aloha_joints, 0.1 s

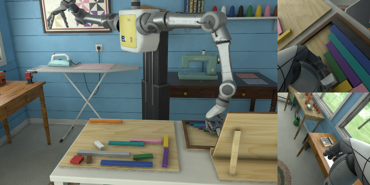R joints 51 85 -12 118 -97 94 -137, 496 -329 548, 0 0 -100, 100 0 0, 104, tips 9 -10 133, 25 112 135, 7 113 135, -11 113 131. L joints -46 91 -47 82 21 27 20, 20 729 36, -30 23 -93, -72 58 37, 19, tips 15 -32 135, 26 -67 135, 7 -67 135, -11 -45 65. Torso joints 867. Base. Camera 948 1423 604, -51 -80 -31, -84 54 -2
[-0.798, 1.591, -0.816, 1.425, 0.371, 0.479, 0.347, 0.18, 0.015, -0.032, 0.135, 0.026, -0.067, 0.135, 0.007, -0.067, 0.135, -0.011, -0.045, 0.065, 0.890, 1.489, -0.211, 2.058, -1.691, 1.640, -2.393, 1.00, 0.009, -0.010, 0.133, 0.025, 0.112, 0.135, 0.007, 0.113, 0.135, -0.011, 0.113, 0.131, 0.867, 0.000, 0.000, 0.000]

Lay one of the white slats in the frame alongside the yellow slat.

[-0.775, 1.576, -0.834, 1.408, 0.354, 0.478, 0.353, 0.04, 0.015, -0.037, 0.133, 0.025, -0.064, 0.135, 0.007, -0.064, 0.134, -0.011, -0.045, 0.065, 0.889, 1.490, -0.211, 2.058, -1.691, 1.639, -2.394, 1.00, 0.009, -0.010, 0.133, 0.025, 0.112, 0.135, 0.007, 0.113, 0.135, -0.011, 0.113, 0.131, 0.867, 0.000, 0.000, 0.000]
